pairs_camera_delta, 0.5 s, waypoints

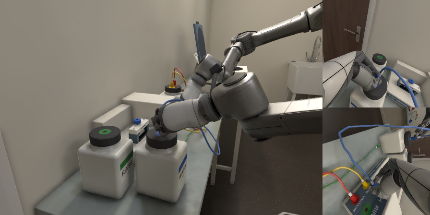R 77 23 908, -47 59 65, -32 58 -75, 4, tips 16 36 134, 19 63 135, 7 49 67, -11 47 60. L 4 46 579, -28 36 89, 93 -13 34, 2, tips 17 -39 134, 17 -64 136, 7 -49 67, -11 -47 60. Base. Camera 452, 0 -94 -33

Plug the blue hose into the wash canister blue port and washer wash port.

R: position x=-3 y=+1 z=+1 rotation rx=+0.5 ry=+2.3 rz=+1.3 grip=-4 thumb thumb_x=+2 thumb_y=+16 thumb_z=-5 index index_x=+2 index_y=-16 index_z=-6 middle middle_x=+0 middle_y=+0 middle_z=+0 ring ring_x=+0 ring_y=+0 ring_z=+0 | L: position x=+0 y=+4 z=+1 rotation rx=-0.1 ry=+0.0 rz=-0.3 grip=-2 thumb thumb_x=+7 thumb_y=-38 thumb_z=-19 index index_x=+8 index_y=+40 index_z=-23 middle middle_x=+0 middle_y=+0 middle_z=+0 ring ring_x=+0 ring_y=+0 ring_z=+0 | base forward=+0 left=+0 turn_left=+0.0
